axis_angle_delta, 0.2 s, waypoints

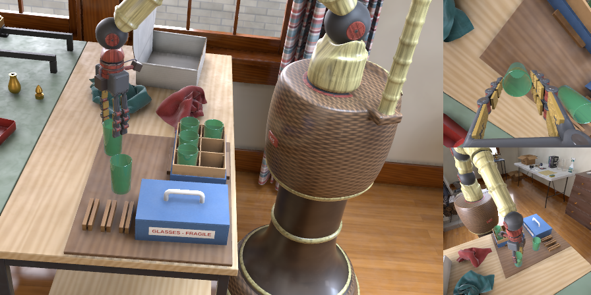R 681 -95 870, 0 0 -100, -41 91 0, 56. Camera 928 1211 1729, -34 -75 -57, -93 35 11

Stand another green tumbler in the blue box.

position: 0.0 0.0 3.0; rotation: -0.25 -0.97 -0.02 0.1; gripper: 5.3
